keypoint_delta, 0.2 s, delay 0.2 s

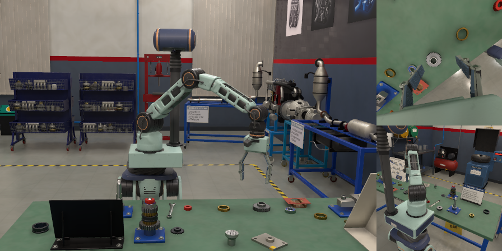R 293 485 1622, -1 100 1, -92 -1 39, 98. Base. Camera 628, 0 16 99, 100 -2 0

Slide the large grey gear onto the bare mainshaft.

R537569507499499490506501506 B500500500
